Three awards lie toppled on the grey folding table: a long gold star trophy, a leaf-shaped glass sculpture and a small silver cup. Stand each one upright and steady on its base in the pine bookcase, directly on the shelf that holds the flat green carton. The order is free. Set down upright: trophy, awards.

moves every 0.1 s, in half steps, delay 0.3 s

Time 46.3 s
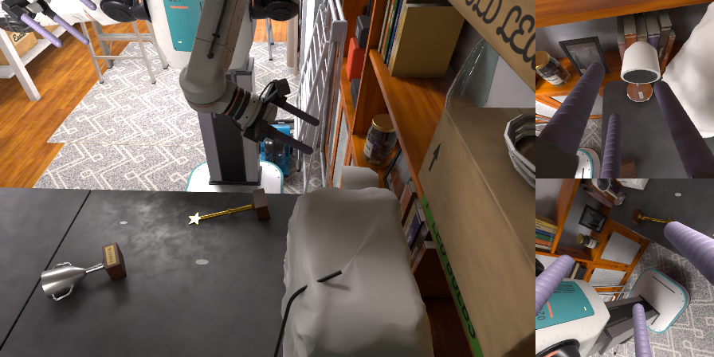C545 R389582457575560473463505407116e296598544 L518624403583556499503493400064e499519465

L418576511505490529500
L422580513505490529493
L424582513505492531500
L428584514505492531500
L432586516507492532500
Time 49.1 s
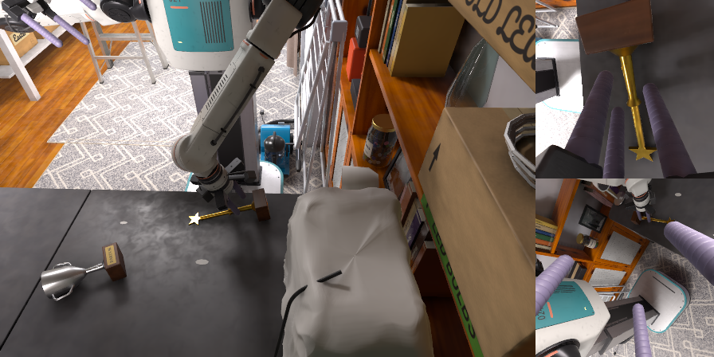C545 R389582457575560474463505407116e296598544 L474688414528594522521516404042e513559440

L505514504500500500480
L504508501
L503504499
hold
hold
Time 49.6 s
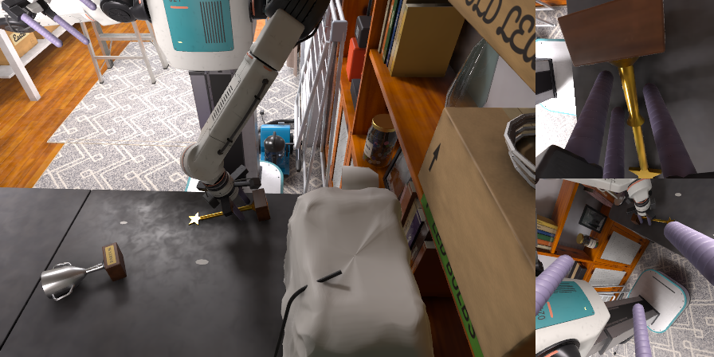C545 R389582457575560473463505407116e296598544 L476695415527594522521516404042e514563439

L502500501500500500490
L502500501500500500490
L501500503500500500490
L501492503
L501482503
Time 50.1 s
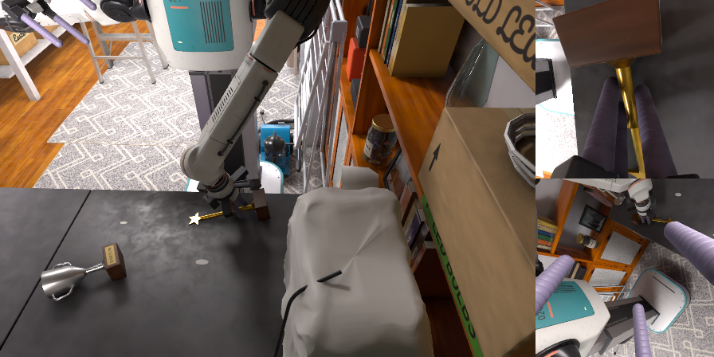C545 R389582457575560474463505407116e296598544 L476695415527594522521516404023e514563439

L502464501
L504446501500502500500
L507426504503506499500
L513414506505510497500e503438524
L520414509507520498500
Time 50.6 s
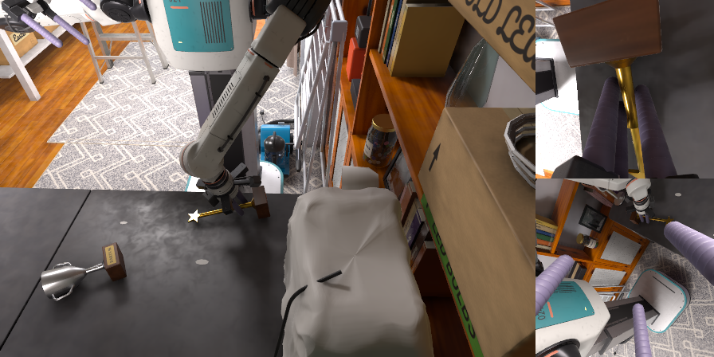C545 R389582457575560474463505407116e296598544 L476691415527594522521516404023e515560440

L528420511511526497500
L534428513514528496500
L534434513514528496500
L531444514512526495500
L529452514512522495500
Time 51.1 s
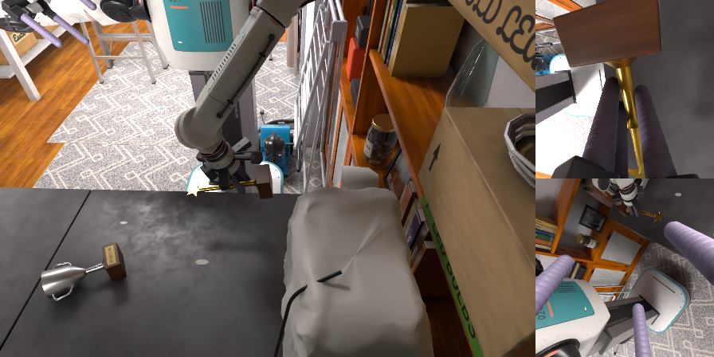C545 R389582457575560474463505407116e296598544 L480669416531593522506521402023e519544446

L524464510509516497500
L517476506507512498500
L511490504
hold
hold
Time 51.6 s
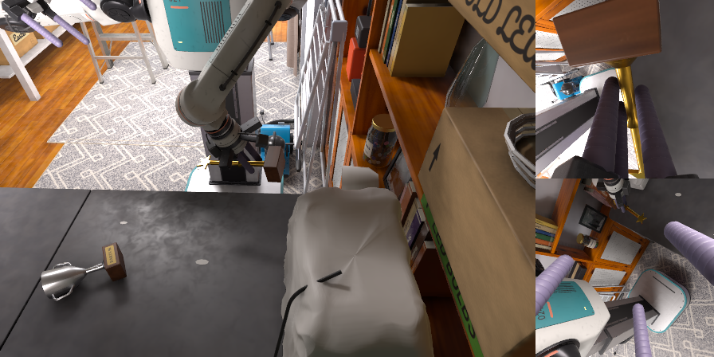C545 R389582457575560474463505407116e296598544 L487654419538589524485532406023e523535453

hold
hold
L513482506503508499500
L526464511509518499500
L536448514513524498500
L543440516518528497500
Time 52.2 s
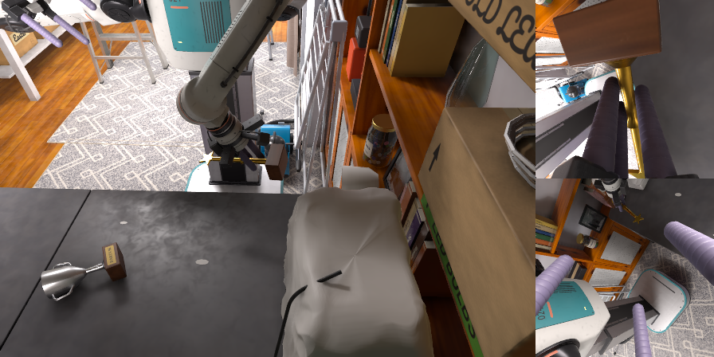C545 R389582457575560474463505407116e296598544 L489653419539589525483533407023e523534453

L549438518520530496500
L551440517520530496500
L549442516522530497500
L552444515522530497500
L554448514522528497500
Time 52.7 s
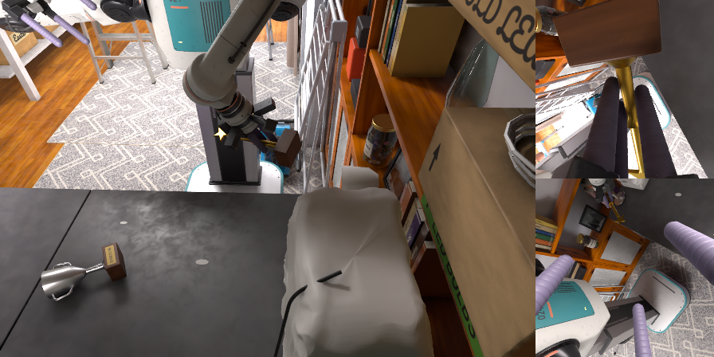C545 R389582457575560474463505407116e296598544 L498639423546585526463545419023e527526461

L554450514524526497500
L555454512524526497500e485474527
L555456512524528497500
L554458509524528497500
L556460508526526498500
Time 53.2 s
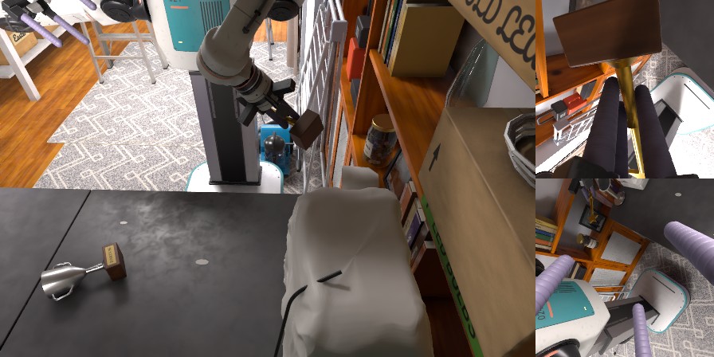C545 R389582457575560474463505407116e296598544 L512624426554578530444561444023e530518470

L556464508526524498500
L557468506526524498500
L557470506526524498500
L558472504526524498500
L556474501528524499500
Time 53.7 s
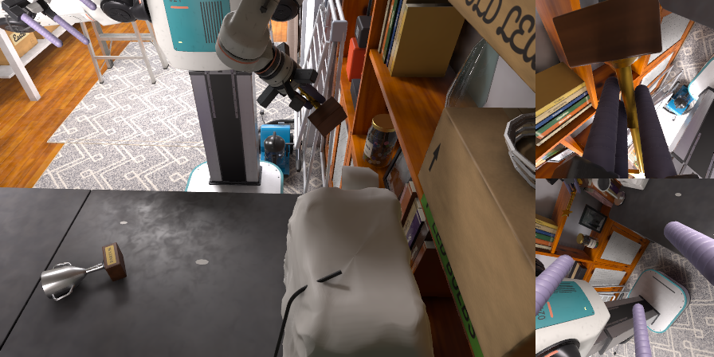C545 R389582457575560474463505407116e296598544 L527612429563570533433571476023e529512478

L556478501528522499500
L557480500528522499500
L558484498528522499500
L558486498530520499500
L558488498530520499500
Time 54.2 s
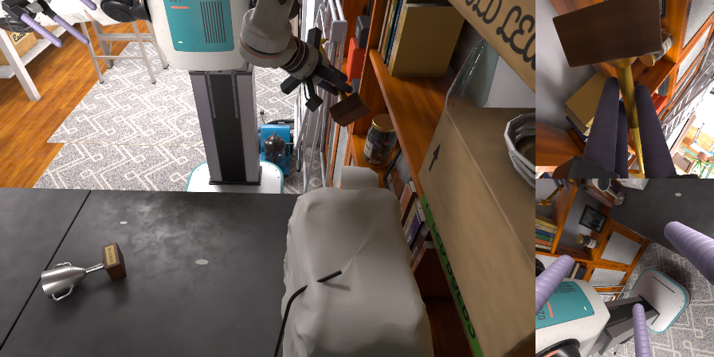C545 R389582457575560474463505407116e296598544 L543605429571561536432573511023e527509481

L556490495530520499500
L556492495530518499500
L554496495530518499500
L555500493532518500500
L553500492532516500500
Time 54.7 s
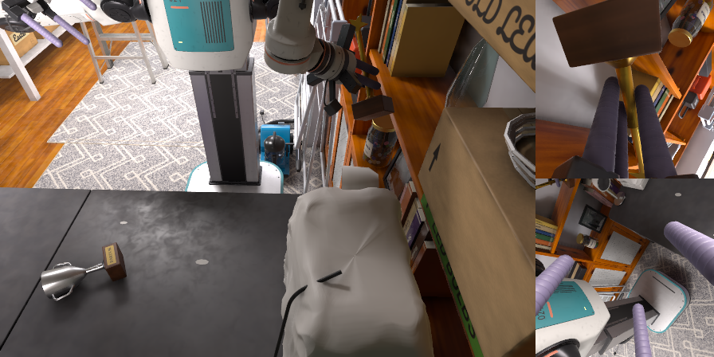C545 R389582457575560474463505407116e296598544 L559601428578550538438564545023e525509480

L553500492532516500500
L551504491532516500500
L551506491532514500500
L551506491532514500500
L549506491532514500500
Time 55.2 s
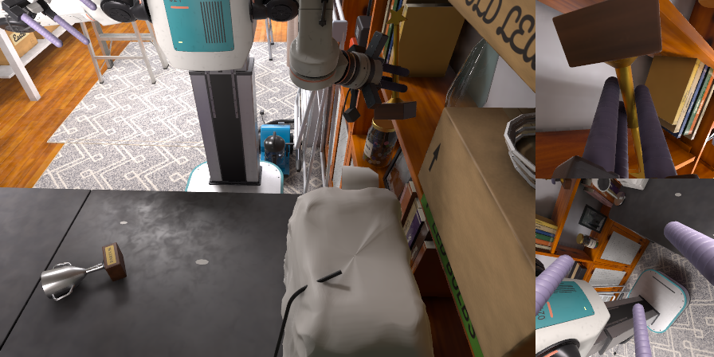C545 R389582457575560473463505407116e296598544 L573600425584538538447545572023e523512476

L547508492534512498500
L545510491534510498500
L544510493528510499500
L542510493521508499500
L541512497513504500500
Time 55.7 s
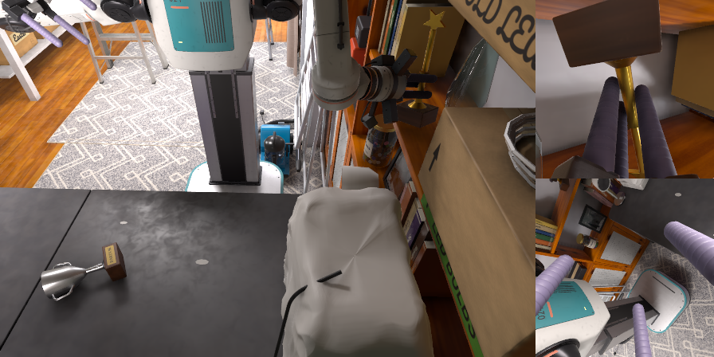C545 R389582457575560473463505407116e296598544 L587601422589525538457519588023e522517468

L534514498
L523518501
L512522502
L506518502
L501512503
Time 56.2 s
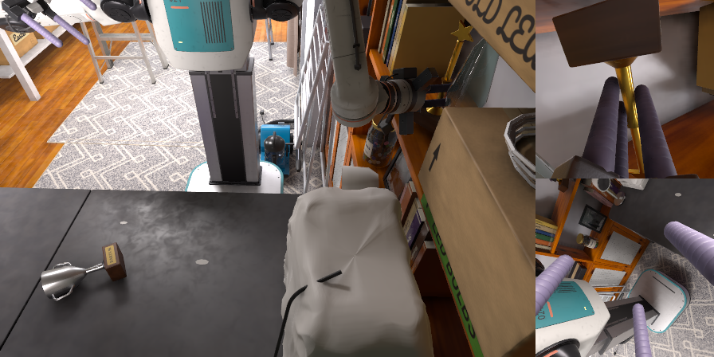C545 R389582457575560473463505407116e296598544 L598604420591518537462503592023e524523463

L501506503
hold
L503502503
hold
hold
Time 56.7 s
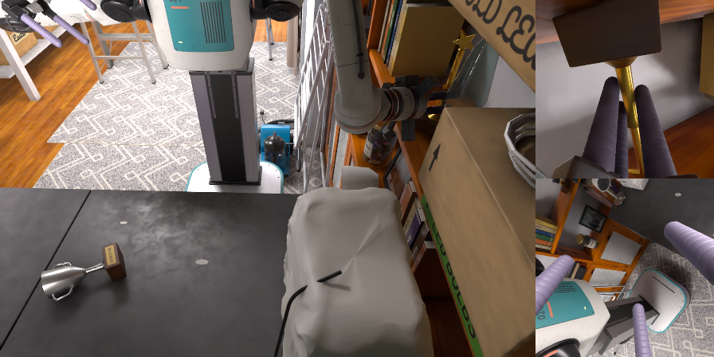C545 R389582457575560474463505407116e296598544 L599608419591518537462504592023e525525461

hold
L501502504
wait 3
R480500510 L501504503499500502520
R456500519
R437500526 L491504495
R426502528 L479502487500500500500
R428502527 L460496481
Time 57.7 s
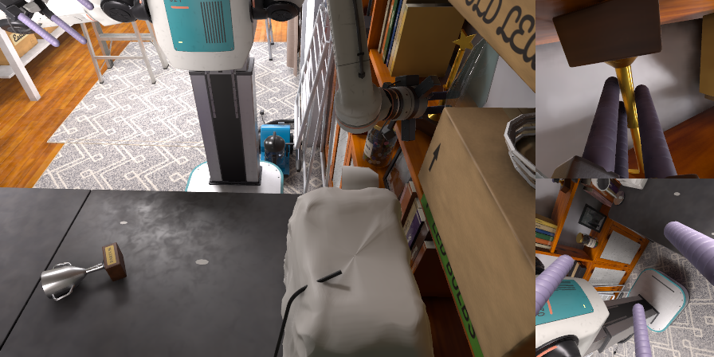C545 R385582459575560473463505407116e297600545 L599608420591519537462503592023e526525462

R441502525 L442494477
R458502520 L432498478492504506500
R472500514 L425508480486508512500
R489500509 L418512482480510517500
L409516481475510519500e486474523
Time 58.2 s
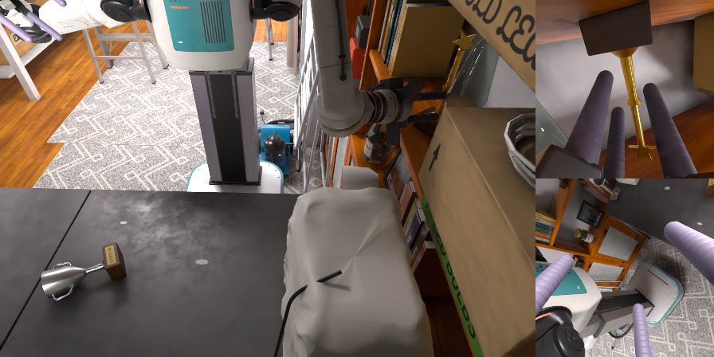C545 R367582465576560473463505407116e300610553 L588607415591519536463504593043e520525460

L403516481475510519500e487478521
L399516480477510518500
L399516482479510518500
L399514482479510518500
L398514484480508517500
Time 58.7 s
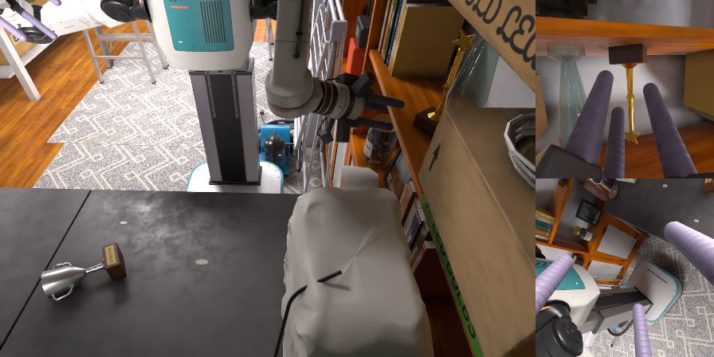C545 R364582466575560474463505407116e301611554 L562610409590539521470518594043e517519466

L398516484482508517500
L398516484482508517500
L398514484482508515500
L398514484484510516500
L398514484484510516500
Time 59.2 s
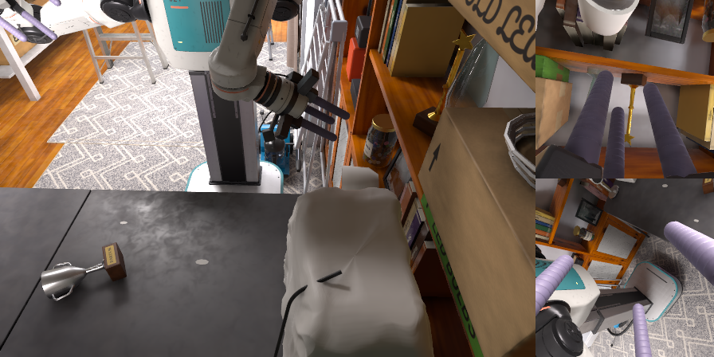C545 R364582466575560474463505407116e301611554 L533614403583556504475531592043e515516469

L398514484484508516500e470508488
L398514484486508517500e466510487
L396514483486508517500e469514486
L396516483486508518500e467516485
L399514482486510517500
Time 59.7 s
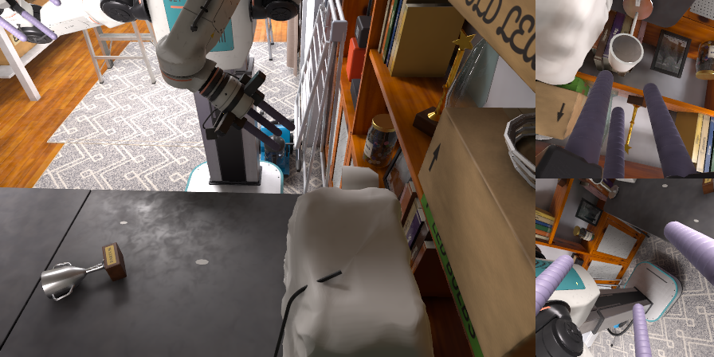C545 R364582466575560474463505407116e301611554 L503617398574566488477542588043e509517467

L399512482486510517500
L397514481486508517500
L399514482486508517500
L397516481488508517500
L397516481488508517500
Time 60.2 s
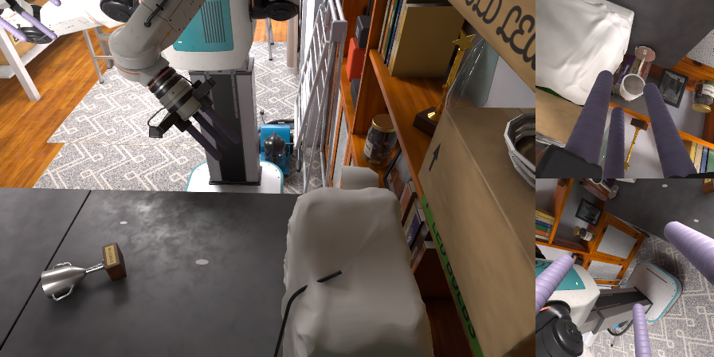C545 R364582466575560474463505407116e301611554 L473620393562574474477549584043e500521463

L397514479488508517500
L397516479488508517500
L397518479487506519500
L397518479489506520500e449538490
L398518477489508520500
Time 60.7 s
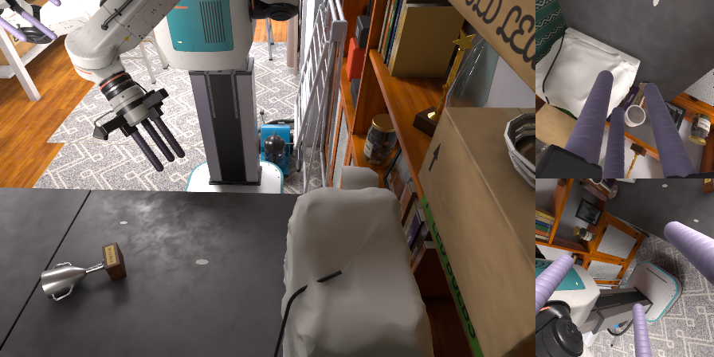C545 R364582466575560474463505407116e300611554 L444624387548579462474554580043e489528459

L399520475489508520500
L399522474489506520500
L401524474489504522500e453564483
L402530472490504524500e461574479
L407536468490504524500e465584478
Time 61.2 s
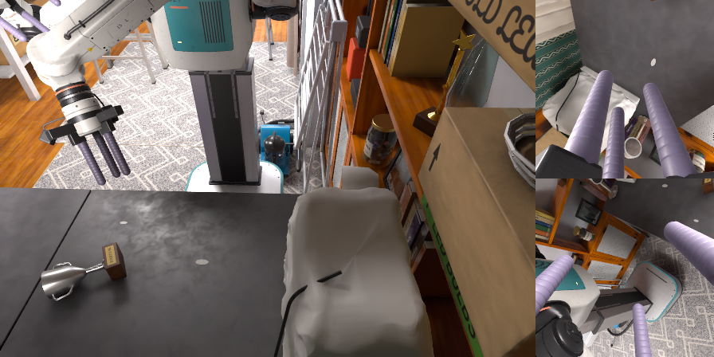C545 R364582466575560473463505407116e300611554 L414629381532582452469557576043e476539456

L424538469492502525500e477580480
L445538474492500525500e487564483
L471532480493500521500
L489524488496500513500
L500512494498500508500
